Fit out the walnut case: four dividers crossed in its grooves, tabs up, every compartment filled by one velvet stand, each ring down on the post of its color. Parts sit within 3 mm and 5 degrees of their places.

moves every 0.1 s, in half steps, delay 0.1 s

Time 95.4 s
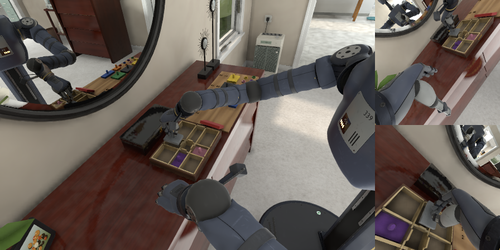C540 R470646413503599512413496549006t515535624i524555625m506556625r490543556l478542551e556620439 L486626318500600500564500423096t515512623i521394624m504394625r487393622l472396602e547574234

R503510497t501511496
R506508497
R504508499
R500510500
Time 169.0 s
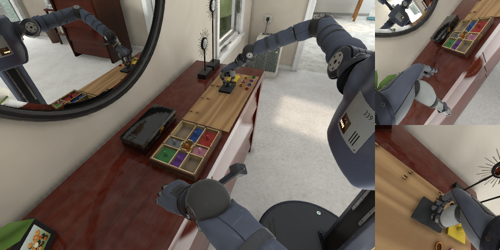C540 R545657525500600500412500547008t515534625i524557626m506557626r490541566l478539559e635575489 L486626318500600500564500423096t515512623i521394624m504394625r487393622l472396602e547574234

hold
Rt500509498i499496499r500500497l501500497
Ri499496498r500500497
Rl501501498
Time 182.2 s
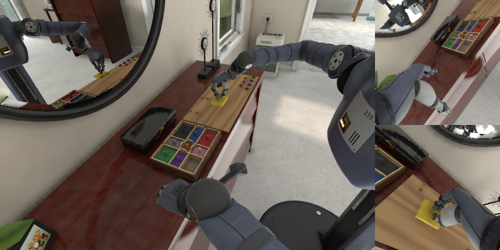C540 R524643469499600503412497548006t515536624i523556625m506557625r490542556l478542551e621607486 L486625318500600500564500423096t515512623i521394624m504394625r487393622l472396602e547574235

R457500395
R457500395t500509497i500497499m500494497
R458502397503500500500t500510497
R458502397t500509497
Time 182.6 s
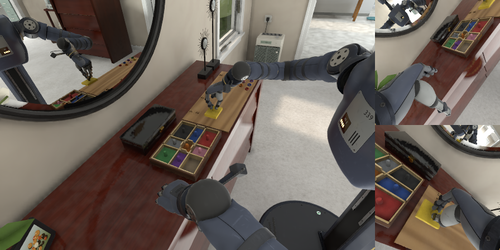C540 R515643446498600504412497548006t515536624i524556625m507557625r490542556l478542551e601623476 L486626318500600500564500423096t515512623i521394624m504394625r487393622l472396602e547574235

R458502397t500510497m499493497
R458502397t500511497i499496499
R458502397
R458502397501498501500e420512429
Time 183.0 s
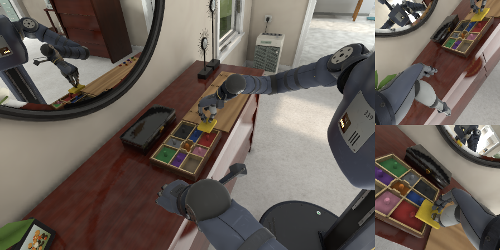C540 R506644423498600504412497548006t515536624i524556625m506557625r490542556l478542551e582630461 L486626318500600500564500423096t515512623i521394624m504394625r487393622l472396602e547574235

R458502397e423504427
R457502398501500501500e429502421
R457502398e436498417
R459502401
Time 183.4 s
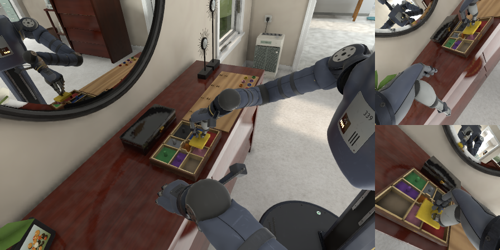C540 R496644401498600506412495548006t515536625i524556625m506557625r490542556l478542551e566630444 L486625318500600500564500423096t515512623i521394624m504394625r487393622l472396602e547574234

R466500411501500501500
R471500425e458482443
R478500447e466472469
R484500466e478480479
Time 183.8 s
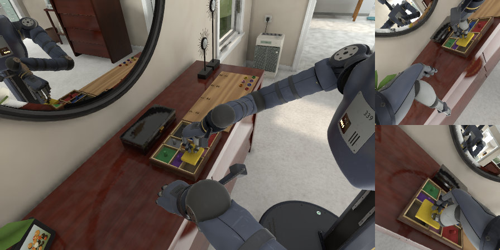C540 R490644385497600507412495548006t515536625i524556625m506557625r490542556l478542551e557626432 L486626318500600500564500423096t515512623i521394624m504394625r487393622l472396602e547574234

R493500484
R500500494
hold
hold
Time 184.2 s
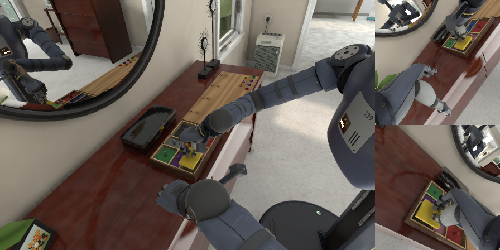C540 R489645383497600506412495548006t515536625i524556625m506557625r490542556l478542551e556626430 L486626318500600500564500423096t515512623i521394624m504394625r487393622l472396602e547574234

R500510500503498500500
R500520500504498502500
R500520500504498502500
R501514499
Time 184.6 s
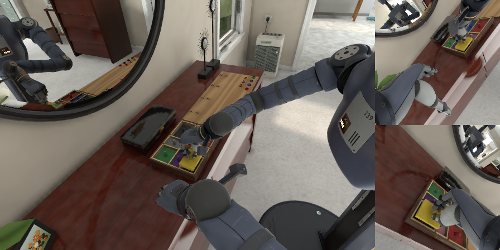C540 R489648383496600509412493546006t515536625i524556625m506557625r490542556l478542551e557627430 L486626318500600500564500423096t515512623i521394624m504394625r487393622l472396602e547574234

R502510496
R503510492m500492496
R502512496496500498500
R498516504492500497500
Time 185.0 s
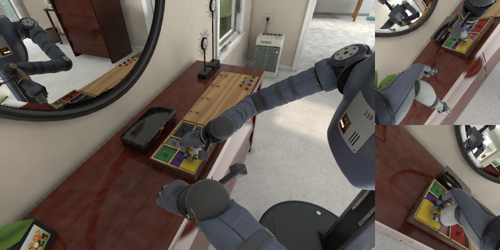C540 R489650382497600508412493546006t515536625i524556625m506557625r490542556l478542551e557628430 L486626318500600500564500423096t515512623i521394624m504394625r487393622l472396602e547574234

R498522507490500495500
R498526507493500496500
R500524503
R500516500
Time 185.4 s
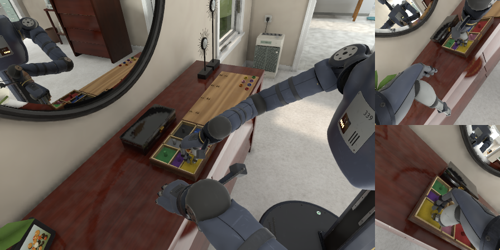C540 R489655383500600503411498546006t515536625i524556625m506557625r490542556l478542551e560630431 L486626318500600500564500423096t515512623i521394624m504394625r487393622l472396602e547574234

R500508500
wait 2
Rt500508497i499497499m500494497
R500498500t500503499i500499500m500498499
R500496500t500499500i500501500m500501500
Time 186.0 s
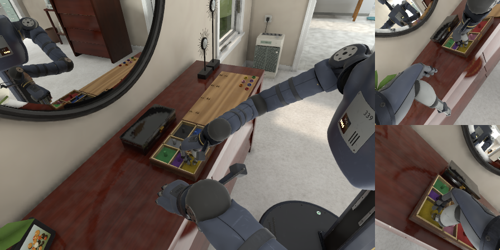C540 R489656383500600503411498546007t515535624i524556626m507557625r490542556l478542551e560631431 L486626318500600500564500423096t515512623i521394624m504394625r487393622l472396602e547574234

R500492500t500498500i500502500m500502500
R500478500t500497500i500503500m500503500
R500466500t500496500i500504500m500504500
R500462500t500495500i500508500m500506500r500500503l500499501e487480504
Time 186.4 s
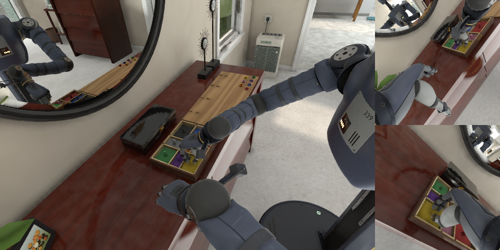C540 R489652383499600503411498546013t515532625i524559626m506561625r490542556l478542551e559629431 L486626318500600500564500423096t515512623i521394624m504394625r487393622l472396602e547574234

R500466500i500506500r500499504l501497503e484474509
R501478501r500500505l501498505e488480508
Rr500499504l500499503
R500500500r500500503l500500502
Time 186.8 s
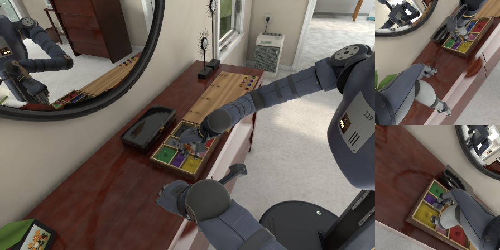C540 R489647383499600503411498546022t515528625i524565626m506565625r490542562l479539556e556626432 L486626318500600500564500423096t515512623i521394624m504394625r487393622l472396602e547574234

Rl500500502
Rr500500502
Rt499496501i499506501m499496498l500500502
Rt499484502i497519502m499484486r500499501
Rt500470501i497529501m499477466r500499501l501500502
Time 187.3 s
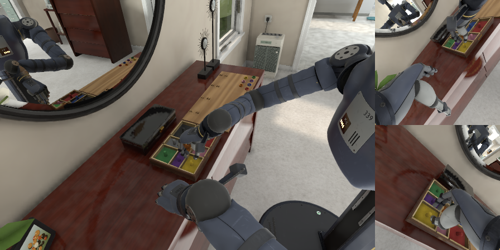C540 R489647383499600503411498546025t515526625i524569626m506562624r490541564l478539558e556626432 L486626318500600500564500423096t515512623i521394624m504394625r487393622l472396602e547574234

Rt501466498i494530498m500483460r500499501
Rt500476496i494521496m501496471r500499501
Rt500488497i495511497m501500486
hold
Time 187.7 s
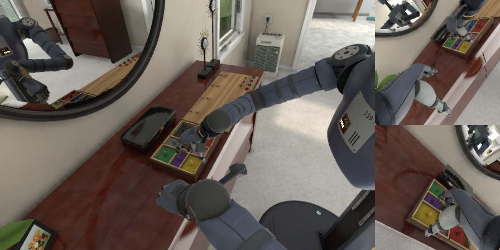C540 R489648383500600503411498546068t515490624i517604625m506543580r490540566l479539560e556626432 L486626318500600500564500423096t515512623i521394624m504394625r487393622l472396602e547574234

Rm500501495
R503500503t500504501i499496501
R509500516t500511501i499488501m500501498
R519502532t500512501i500488501
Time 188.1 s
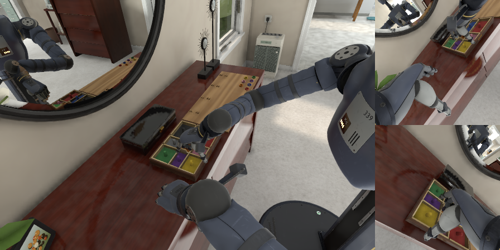C540 R489648383499600503411498546067t515491624i515601625m506544574r490540566l479539560e557626433 L486626318500600500564500423096t515512623i521394624m504394625r487393622l472396602e547574234

R532504552t500511499i500491498
R543506569497502500500t500510493i500491489
R551506584t500512486i501488482e555508580
R556506592t500511484i501490485
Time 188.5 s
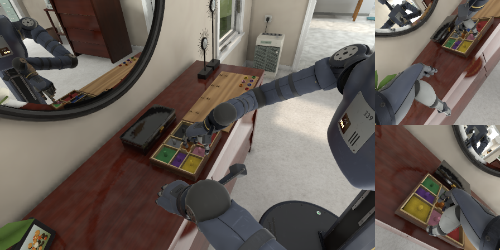C540 R497649395499600502412499547042t515507620i515583619m506544574r490540566l479539560e566629446 L486626318500600500564500423096t515512623i521394624m504394625r487393622l472396602e547574234

R561506597t501511489i501491493
R561508597t501507496i500501500
R559508595t500503498i500498499m500500499r500501499l500500499
R559506595t500502499i500496499m500499500r500500501l499500500e594474579
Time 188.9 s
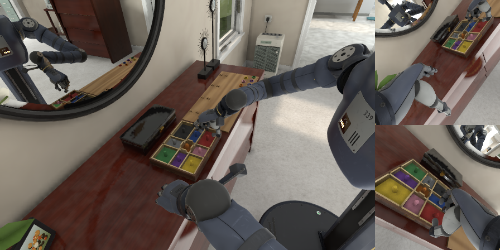C540 R509650416499600502412498547025t516519607i516576609m506544574r490540566l479539560e584628464 L486626318500600500564500423096t515512623i521394624m504394625r487393622l472396602e547574234

R559506595t501503499i501494499m500499500r500500501l499500500e598462578
R559508595499500499500t501503500m500500501l500500501
R559508595m500501500l501500500
R559506598t500502500
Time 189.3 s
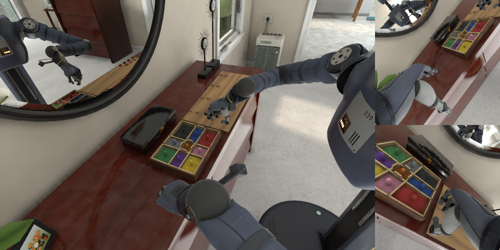C540 R522652437499600501412499547019t517522606i517570607m506543575r490540566l478539560e607618480 L486626318500600500564500423096t515512623i521394624m504394625r487393622l472396602e547574234

R559506598t500499500i500499500
R559506595t500502499i501496499m500500498r500500498l500500499
R559506595t500501500i500499500m500499500r499500500l500500499
R559506595t500503499i500498499m500500499r500500499
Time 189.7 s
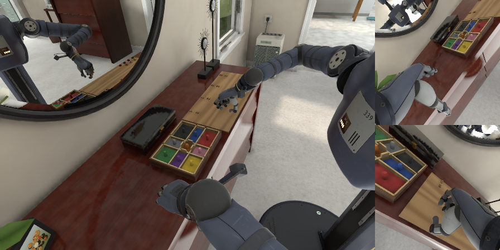C540 R535653458500600501412499547017t517524606i518568607m506544573r490540565l479539559e629593489 L486625318500600500564500423096t515512623i521394624m504394625r487393622l472396602e547574234

R559506595t500500501i499502501m500500501r500500501l500500501
R559506595497500500500e540362484
R559506595e530390477
R559506598t500499500
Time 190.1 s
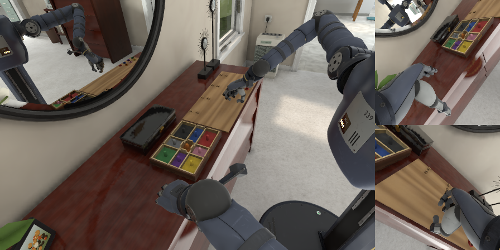C540 R548655478500600500412500547017t517525607i517569608m506544574r490540566l479539560e638563487 L486626318500600500564500423096t515512623i521394624m504394625r487393622l472396602e547574234

R561506597
R559506595500502500500
R559506595
R558508594
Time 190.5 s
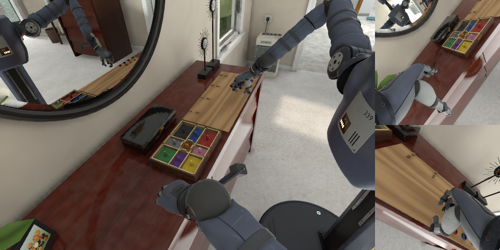C540 R561656499500600500412500548018t517524607i517569608m506544574r490540566l479539560e640552482 L486626318500600500564500423096t515512623i521394624m504394625r487393622l472396602e547574234

R551506584
R542504571
R532504552500500500500
R522502535
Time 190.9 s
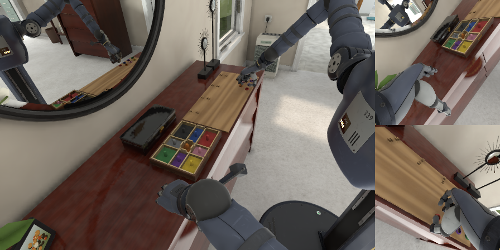C540 R571657517500600500412500548018t517524607i517569608m506544574r490540566l479539560e637548481 L486625318500600500564500423096t515512623i521394624m504394625r487393622l472396602e547574234

R509502516
R503500506
hold
hold
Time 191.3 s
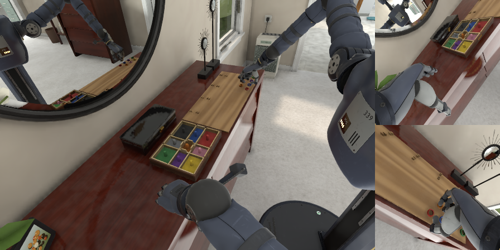C540 R573658520499600500412500548018t517524607i517569608m506544574r490540566l479539560e637548482 L486626318500600500564500423096t515512623i521394624m504394625r487393622l472396602e547574234

R499520499
R496542498
R497546500
R499536501501500499500
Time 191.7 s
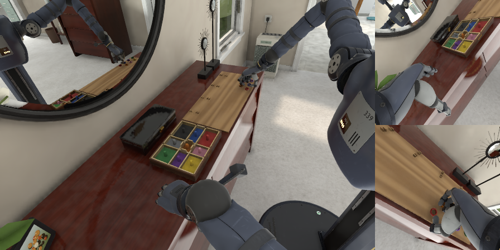C540 R573664520500600499412500548018t517524607i517569608m506544574r490540566l479539560e638555484 L486626318500600500564500423096t515512623i521394624m504394625r487393622l472396602e547574234

R500520500
hold
R500498500500500500500
Rt501504500i501496500
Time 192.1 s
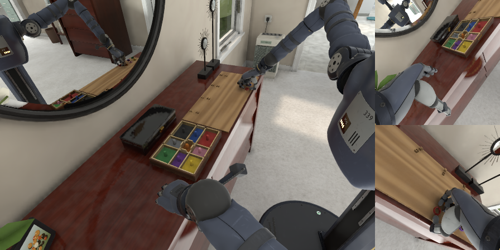C540 R573667520500600500412500548018t517524607i517569608m506544574r490540566l479539560e639558485 L486626318500600500564500423096t515512623i521394624m504394625r487393622l472396602e547574234

Rt501505500i501495500
Ri501495500
Ri500495500
Rt500502500i500495500
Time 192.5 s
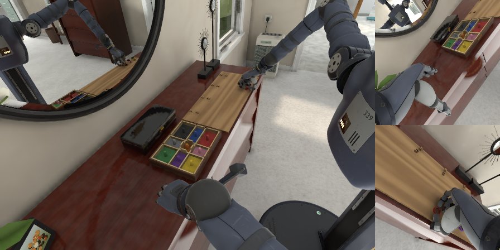C540 R573667520500600500412500548010t518529607i518564608m506544574r490540566l479539560e639557485 L486626318500600500564500423096t515512623i521394624m504394625r487393622l472396602e547574234

Ri500497500
Rt499500499i500498499r500500499l500500499
Rt500502498i501497498m500500497r500500497l501500497
hold
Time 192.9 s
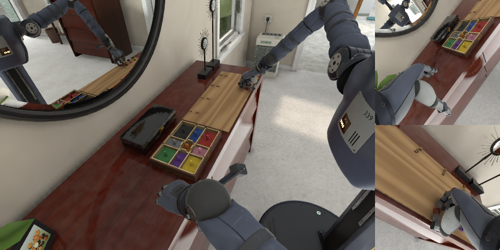C540 R573667520500600500412500548010t517529606i518562608m506544573r490540565l479539559e639557485 L486626318500600500564500423096t515512623i521394624m504394625r487393622l472396602e547574234

Rt501504498i501495498m500500497r500500497l501500497
Rm500500497r500500497
Rm500500497r500500497l500500498
Rm500500497r500500497l500500498
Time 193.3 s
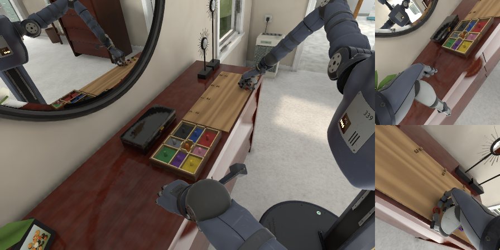C540 R573667520500600500412500548009t518529607i518563608m506544569r490540561l479539555e639557485 L486626318500600500564500423096t515512623i521394624m504394625r487393622l472396602e547574234

R500498500
R500488500m500500497r500501498l500501498
R499476499
R492460486500498500500
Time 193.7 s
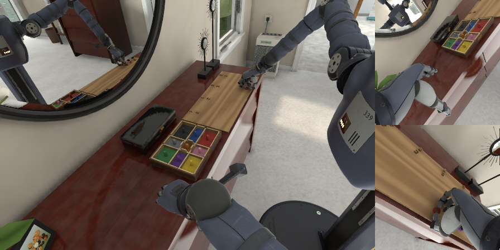C540 R573664520500600500412500548009t518530607i518563608m506544566r491540559l479540553e638555484 L486626318500600500564500423096t515512623i521394624m504394625r487393622l472396602e547574234

R481452468500496500500t499503498m500501499r499501499l500501499
R466456447500494500500
R454468428499490499500
R447480418499488499500
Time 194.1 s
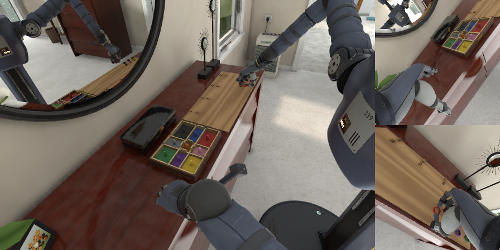C540 R566655509500600500410500544009t518530607i518563608m506545565r490541558l478541552e636547481 L486625318500600500564500423096t515512623i521394624m504394625r487393622l472396602e547574235

R443490413500488500500
R442496412499488501500
R442500409499488501500
R442502409500486500500e478534518
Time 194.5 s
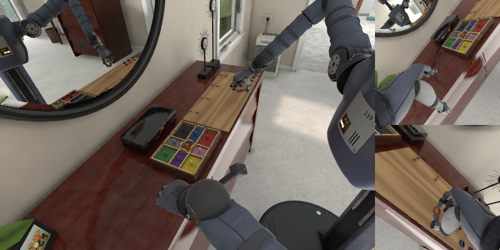C540 R554654490500600499406501535009t518530607i518563608m506545565r490541558l478541552e635551483 L486625318500600500564500423096t515512623i521394624m504394625r487393622l472396602e547574234

R441500410500482500500e474542519
R441502410500478500500e474556522
R442502412499476501500
R457500434499478501500e495580518
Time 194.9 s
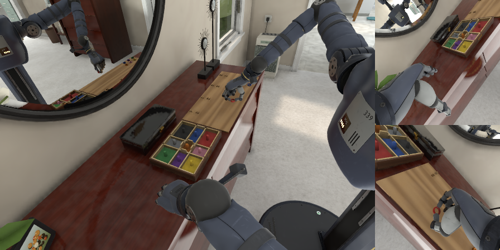C540 R541655470501600500402501520009t518530607i518563609m506545565r490541558l478541552e629563488 L486625318500600500564500423096t515512623i521394624m504394625r487393622l472396602e547574234

R470498454499484501500e512594513
R477498467501488501500e525630506
R478500468501488501500e526664492
R474500461499486501500e502650482
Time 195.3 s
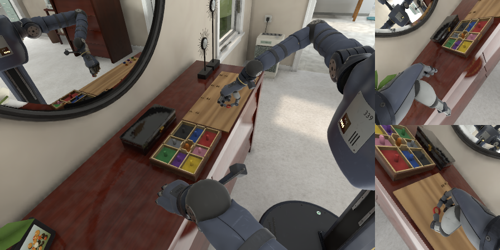C540 R535654462500600500400500510009t518530607i518563609m506545565r490541558l478541552e633591489 L486625318500600500564500423096t515512623i521394624m504394625r487393622l472396602e547574234

R464500444499478501500e470624476
R451500425500468500500
R446500419500462500500
R449500422500462500500
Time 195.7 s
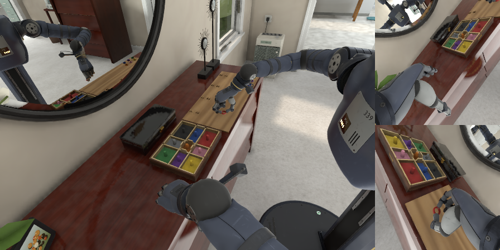C540 R526655447501600499401501488009t518530607i518563609m506545565r490541558l478541552e623614483 L486626318500600500564500423096t515512623i521394624m504394625r487393622l472396602e547574234

R451500425500464500500
R453500426501464501500
R454500428500462500500
R456500429499464501500
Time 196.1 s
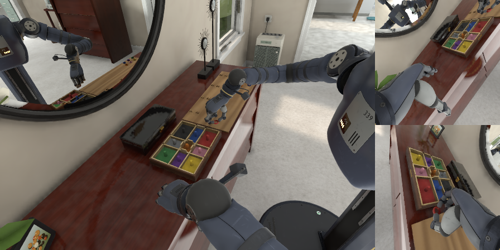C540 R516655431501600500408501461009t518530607i518563609m506545565r490541558l478541552e606624476 L486625318500600500564500423096t515512623i521394624m504394625r487393622l472396602e547574234

R458500438499468501500
R465500448500474500500
R474500461500480500500
R484500474499486501500
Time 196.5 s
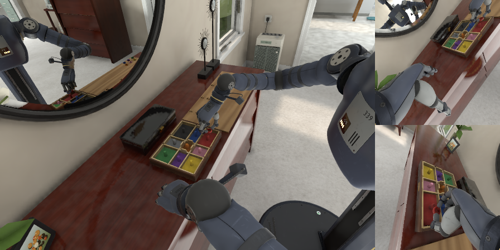C540 R508655420501600500418501443009t518530607i518563609m506545565r490541558l478541552e594628470 L486626318500600500564500423096t515512623i521394624m504394625r487393622l472396602e547574234

R493500487
hold
R500498500500500500500
hold
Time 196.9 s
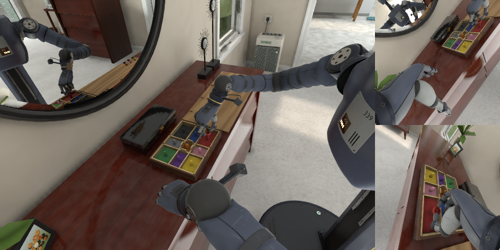C540 R507655418501600500420500440009t518530607i518563609m506545565r490541558l478541552e592628469 L486625318500600500564500423096t515512623i521394624m504394625r487393622l472396602e547574234

R500500500
R500508500
R499514499
R499516499
